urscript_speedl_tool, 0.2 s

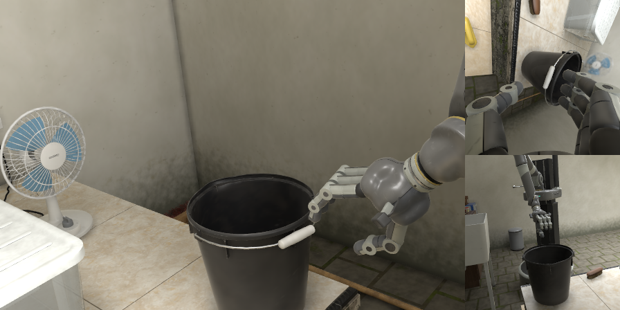R 143 518 865, -57 69 45, -60 -72 34, 74, tips 0 -50 176, 30 47 178, 0 47 178, -30 47 178. Camera 832, -4 39 92, 99 11 0

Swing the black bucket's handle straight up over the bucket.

speedl(in_tool([-0.081, -0.087, 0.134, -0.51, -0.22, 0.39]), a=5)
rq_move(129)
set_thumb([0.000, -0.036, 0.000])
set_index([0.000, 0.027, 0.000])
set_middle([0.000, 0.027, 0.000])
set_ring([0.000, 0.027, 0.000])
